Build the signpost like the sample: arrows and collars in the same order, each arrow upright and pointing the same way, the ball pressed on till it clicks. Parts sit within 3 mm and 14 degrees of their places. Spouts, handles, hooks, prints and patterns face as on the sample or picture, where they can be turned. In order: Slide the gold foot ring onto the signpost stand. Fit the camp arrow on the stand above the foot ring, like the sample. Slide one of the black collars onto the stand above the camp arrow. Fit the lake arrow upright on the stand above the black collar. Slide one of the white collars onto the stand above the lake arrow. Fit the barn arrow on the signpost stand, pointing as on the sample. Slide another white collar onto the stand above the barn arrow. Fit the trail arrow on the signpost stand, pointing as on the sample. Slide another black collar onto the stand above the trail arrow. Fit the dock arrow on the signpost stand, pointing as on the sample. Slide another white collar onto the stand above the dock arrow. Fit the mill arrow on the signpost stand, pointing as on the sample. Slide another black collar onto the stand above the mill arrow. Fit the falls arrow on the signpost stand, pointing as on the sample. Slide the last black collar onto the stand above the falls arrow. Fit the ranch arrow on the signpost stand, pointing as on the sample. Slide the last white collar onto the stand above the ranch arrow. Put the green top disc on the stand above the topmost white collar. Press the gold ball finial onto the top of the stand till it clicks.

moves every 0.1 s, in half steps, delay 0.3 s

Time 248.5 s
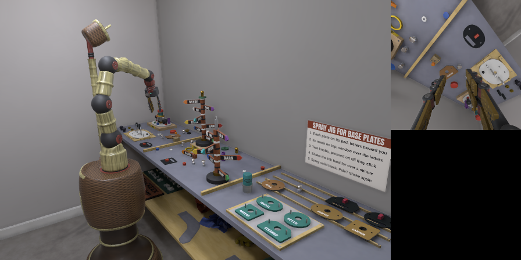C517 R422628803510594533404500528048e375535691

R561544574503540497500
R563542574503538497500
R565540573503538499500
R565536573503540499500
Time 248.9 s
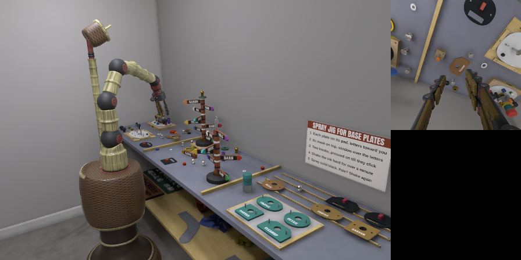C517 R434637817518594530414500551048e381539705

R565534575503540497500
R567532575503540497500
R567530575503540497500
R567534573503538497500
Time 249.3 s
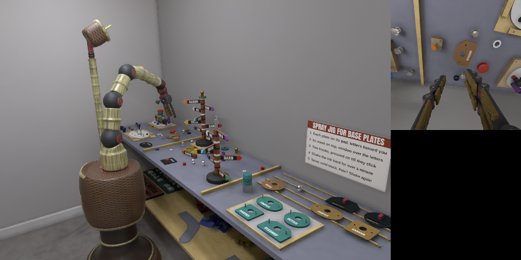C517 R447646834526594524432500573048e389549725

R566542569503536497500
R560560556503530497500
R549576543503522497500
R535576523503512499500
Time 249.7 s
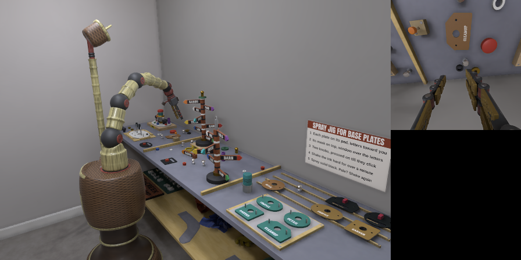C517 R463655852533593515459500591048e400571750

R524564512503506499500
R514542502
R506526500501500498500
R501508498
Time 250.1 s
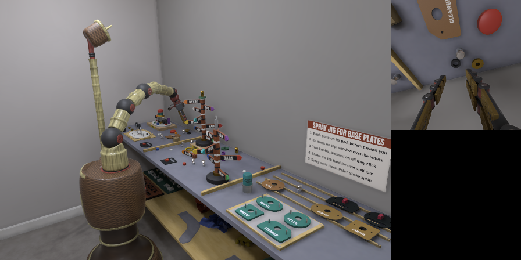C517 R473671861535593510472500596048e406587759

R499502497
hold
R499496496
R499498496
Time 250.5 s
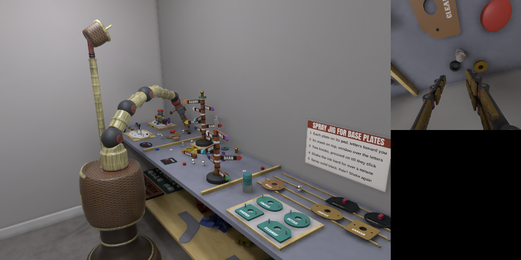C517 R474677861536593510473500596048e406589761

R501506496
R503518497
R507532498
R509540499
R507536498
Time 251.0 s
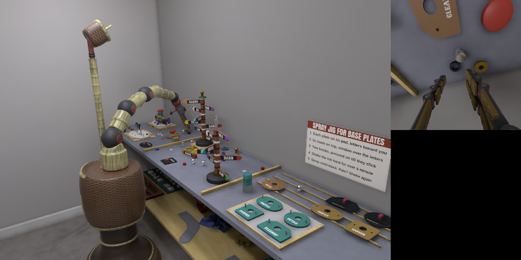C517 R475678861536593510473500596048e407591761

R505528497
R503514499
R501508496
hold
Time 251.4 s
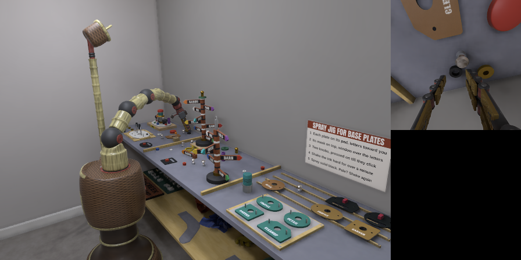C517 R477687862536593510473500596048e408595762

hold
hold
R499498497500500500478
hold
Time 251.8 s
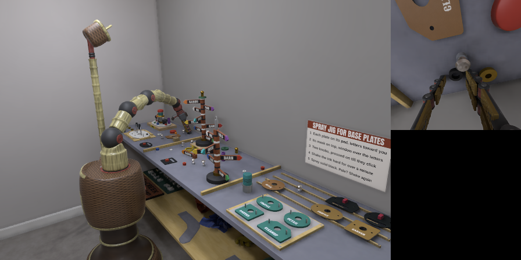C517 R477689862536593510473500596048e409596762

hold
hold
hold
hold
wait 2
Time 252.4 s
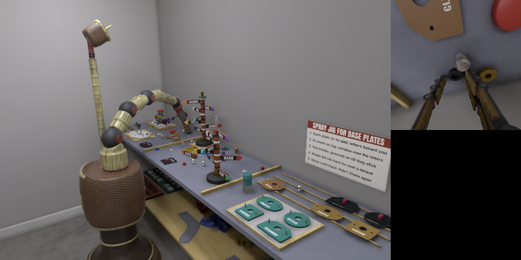C517 R477689862536593510473500596040e409596763

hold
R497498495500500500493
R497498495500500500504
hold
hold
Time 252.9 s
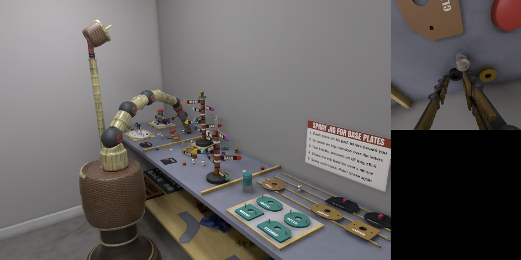C517 R477689862536593510473500596032e409596762

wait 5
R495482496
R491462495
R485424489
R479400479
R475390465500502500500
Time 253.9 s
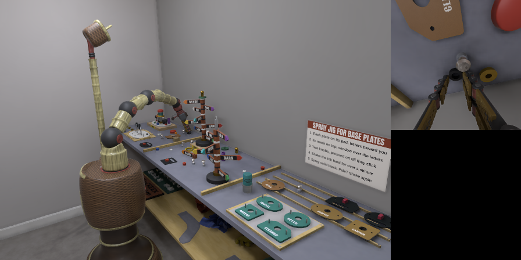C517 R477688861536593510473500596032e408594762

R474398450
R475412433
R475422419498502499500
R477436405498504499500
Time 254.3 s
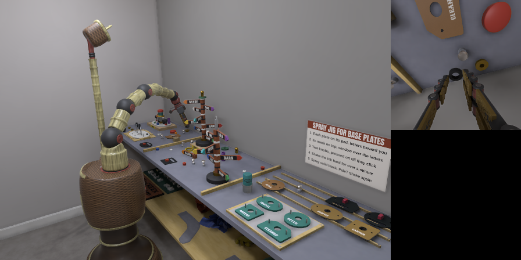C517 R473671858536593511473499596033e405583757

R478446397497504501500
R480456391497504501500
R478460390499504502500
R480464391499506502500
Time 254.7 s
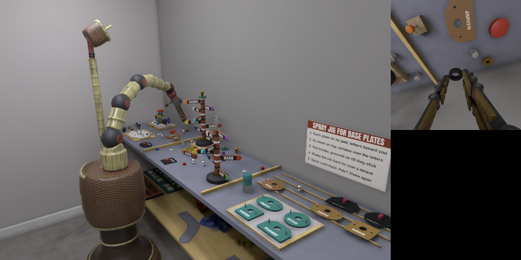C517 R467654839537592510474499597032e397560737

R482462390497506501500
R487462389
R487462389497504501500
R491462388497506501500
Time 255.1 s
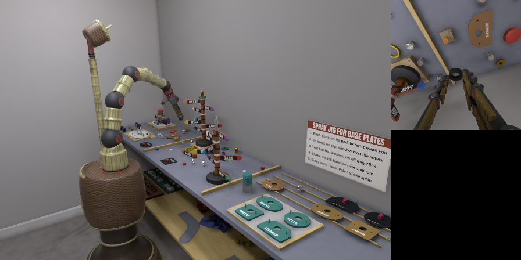C517 R463646817537592510477499597032e391547719

R495462389498508499500
R499462389498508499500
R504460388497508501500
R510460388497508501500
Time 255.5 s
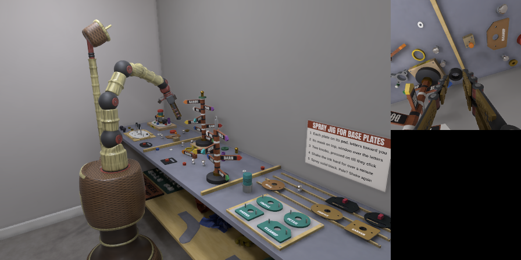C517 R460638794537593508480499598032e384539700

R514460389498508499500
R516462390498510499500
R519462391497510501500
R523462392497510501500
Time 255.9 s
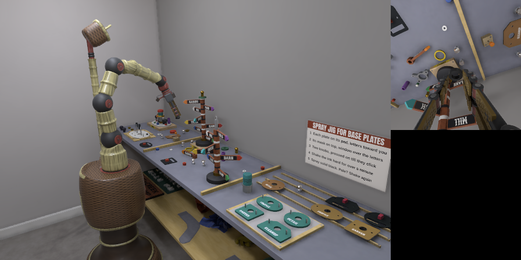C517 R462631771537593506485499599032e376535684

R530460392498510499500
R533460393498512499500
R537462394498512499500
R543464396498512499500
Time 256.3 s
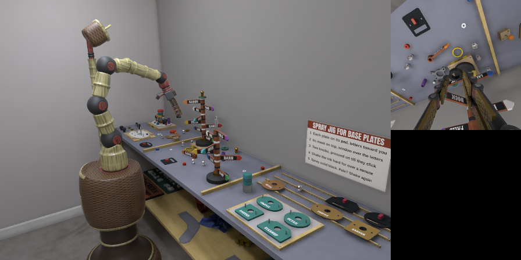C517 R466624748537593504492499600032e368533673

R547462397498512499500
R549460398498514499500
R551462398498514499500
R554464400498514499500
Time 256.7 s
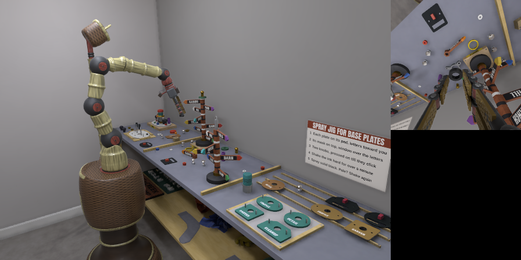C517 R473617729537593502499499600032e363533669

R556464400497512497500
R556464400497512497500
R554466400498512499500
R555466398498510499500
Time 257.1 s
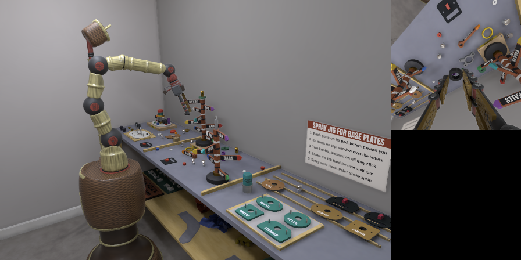C517 R485609706537593498509499600032e363532670

R555468398498510499500
R555468398499508497500
R554468400499508497500
R553468397498508499500
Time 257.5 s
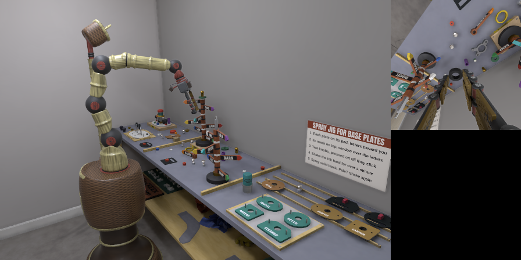C517 R496602686537593495516499599032e369531672

R553468399498506499500
R553470399498504499500
R551472398499504497500
R551472398499504497500
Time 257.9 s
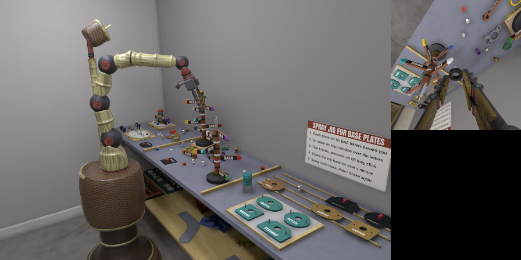C517 R506597668536593493521499598032e376531672

R547474404
R541476416498502499500
R532480432
R521484454
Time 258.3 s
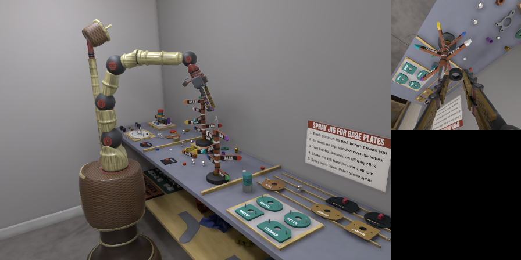C517 R518590644536593492523499597032e392533667

R510488474
R503492490
hold
R497498501
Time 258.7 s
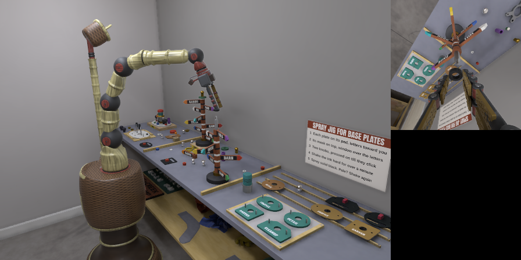C517 R525587631536593492524499597032e399535663

hold
hold
hold
R497496503
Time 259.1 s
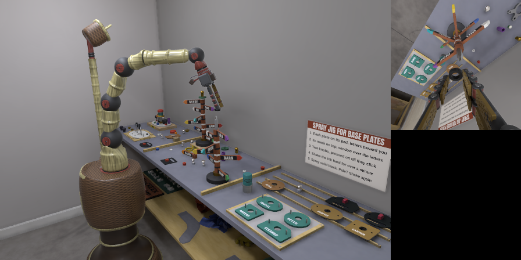C517 R525587630537593491524500597032e400535663

R496496507
hold
hold
hold
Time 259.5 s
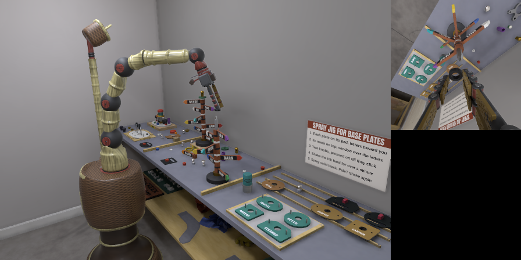C517 R525587630536593491524500597032e399535663

hold
B498504500
B495511500
B494514500
B496510500
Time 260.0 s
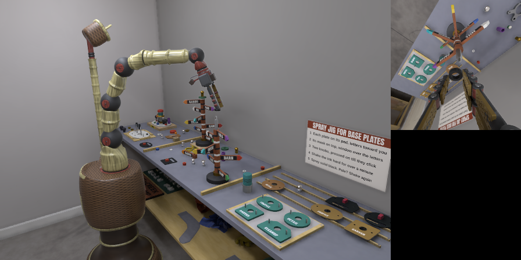C517 R525587631536593491524500597032e399535663

hold
R504502493500502500500
hold
hold
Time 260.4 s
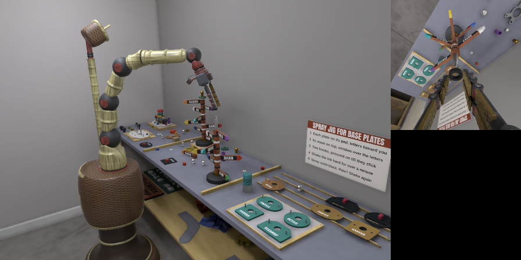C517 R521586636537592491524500597032e396535667

hold
hold
hold
R497498501
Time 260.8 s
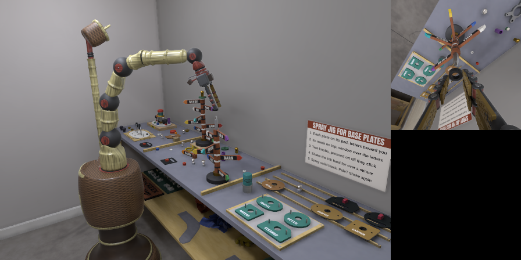C517 R522587634537593491525500597032e396535667

hold
hold
R497510501
R502524501
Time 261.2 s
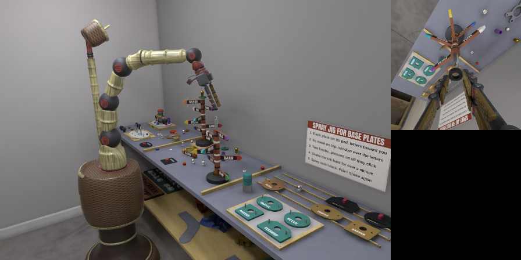C517 R522587634537593491525500597032e396535667

R504536501
R501538503
R499536502
R497530501
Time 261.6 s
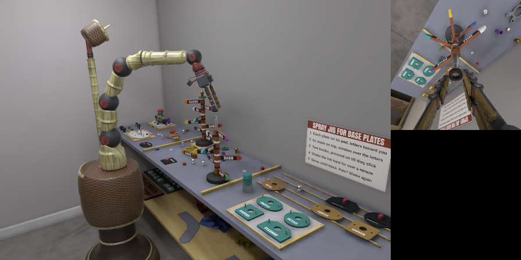C517 R523591634537593491525500597032e397535667

R497526501
R497528501
R496538501
R497544501
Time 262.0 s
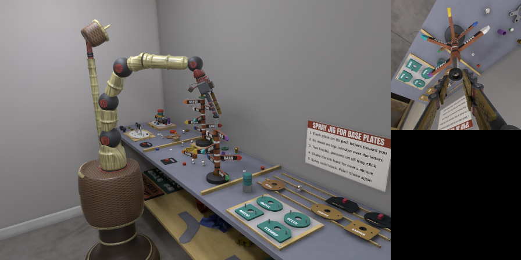C517 R523599634537593491525500597032e397536667

R497544501
R497538503
R495528503
R496516501500500500514
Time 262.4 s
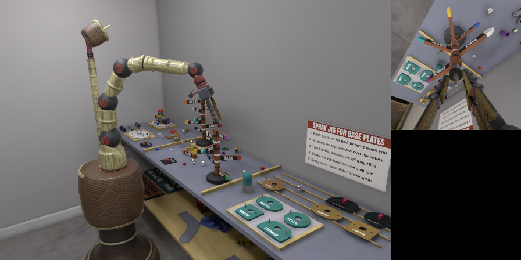C517 R523607634537593491525500597032e397536667

R496506501
hold
hold
R497496501
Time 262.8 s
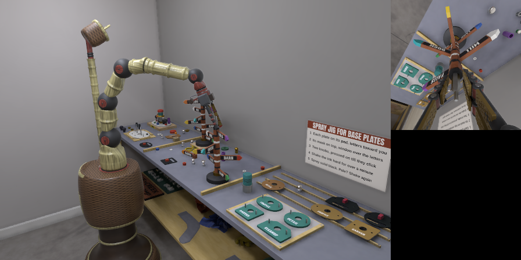C517 R523614634537593491525500597032e397537667

hold
hold
hold
R484486505
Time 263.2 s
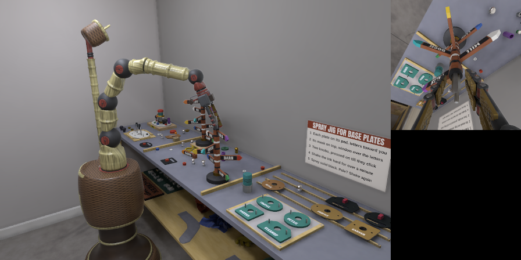C517 R523614634536593491525500597046e397537666

R467472511
R442456526
R426450542
R425468560499502497500
R437498575
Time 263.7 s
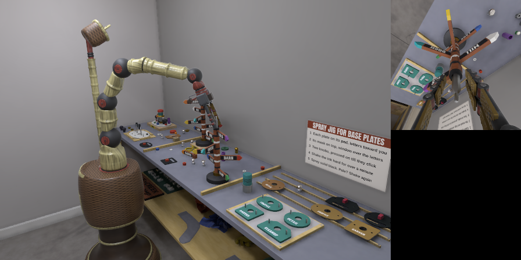C517 R519611636537593491525500597046e391535668

R454532586501502498500
R468550590501502498500
R471558592499502497500
R469558591499502496500
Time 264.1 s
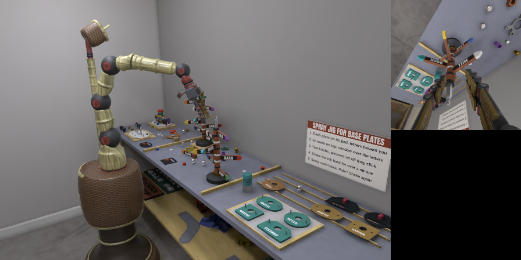C517 R505607649538592490526500597046e375532674

R469558593501502496500
R469558593501502496500
R471558594
R471558592501502498500
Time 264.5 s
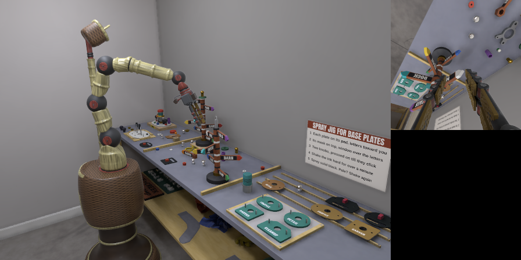C517 R499620669541591488528501596046e369533676

R471558592501502496500
R469560591501502496500
R469558591501502496500
R472560590
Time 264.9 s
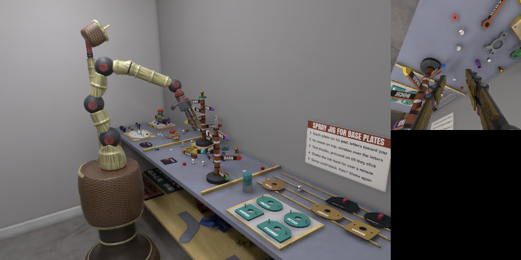C517 R494632686542590486530501596046e369534676

R474562588501500496500
R479568581501502496500
R487582561
R500594540
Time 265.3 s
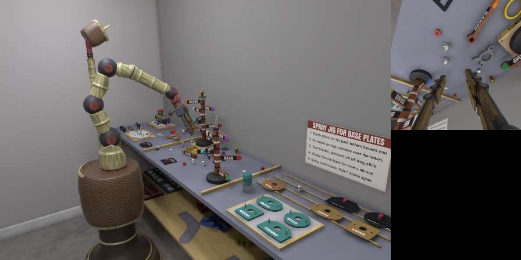C517 R488647709544588485532501595046e374537681

R509590519503500499500
R513574504
R509550497
R506528495
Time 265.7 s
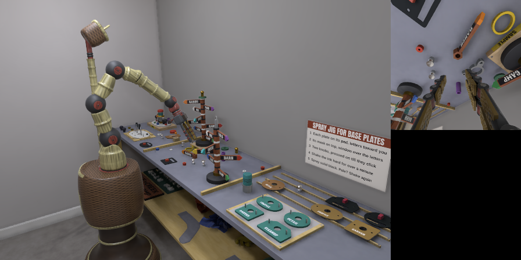C517 R486662720545588484533501594046e382541687

R501510496
hold
hold
hold
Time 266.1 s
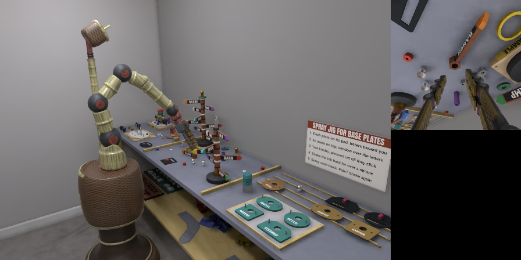C517 R488675721546587484533500594046e389546691

hold
R502498494
R502498492
hold
hold
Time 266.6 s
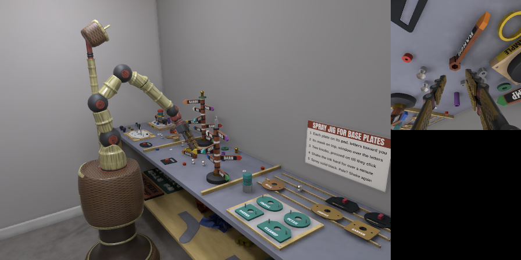C517 R488675721546587484533500594046e389546691

hold
R501506498
R503518497
R506532495500498500500
R510538495
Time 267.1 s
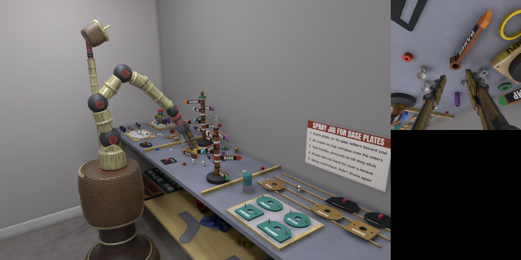C517 R489676721546587484533500594046e390546691

R508536494
R506528495
R503518497
R501510498
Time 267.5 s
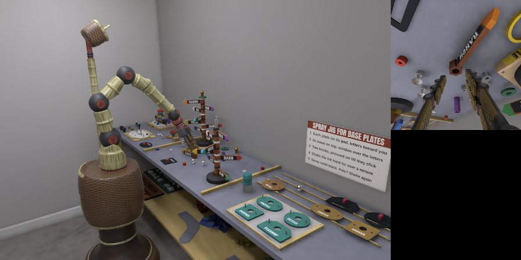C517 R491684720546587485532500595046e394550693

R501502498
hold
hold
R499498497500500500475
